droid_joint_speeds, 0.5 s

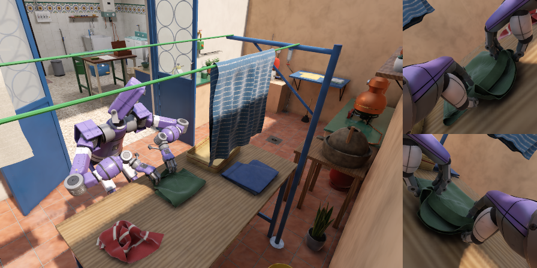R joints 99 46 -71 136 22 -75 66, 518 -45 47, 37 13 -92, 86 33 39, 30, tips 15 24 125, 21 69 125, 4 69 125, -13 69 121. L joints 100 55 -72 139 23 -71 67, 508 81 46, 37 -13 -92, -87 31 -39, 30, tips 15 -25 124, 21 -69 125, 4 -69 125, -13 -70 122. Torso joints 261. Base. Camera 1382 -717 995, -54 68 -50, 77 63 4

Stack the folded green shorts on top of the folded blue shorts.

[0.33, -0.10, 0.16, -0.11, 0.56, -0.23, -0.10, 0.58, 0.000, -0.006, 0.000, 0.000, 0.007, 0.000, 0.000, 0.007, 0.000, 0.000, 0.006, 0.000, 0.33, -0.07, 0.18, -0.11, 0.63, -0.21, -0.15, 0.58, 0.000, 0.006, 0.000, 0.000, -0.007, 0.000, 0.000, -0.006, 0.000, 0.000, -0.007, 0.000, 0.000, 0.000, 0.000, 0.000]
